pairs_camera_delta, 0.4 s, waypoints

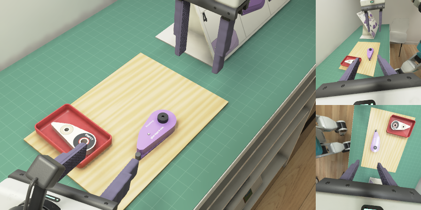R 76 -90 739, -2 68 73, -80 -45 39, 70. L -76 81 578, 28 -27 92, 94 26 -21, 70. Base. Camera 652, 3 -68 -73

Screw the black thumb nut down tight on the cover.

done
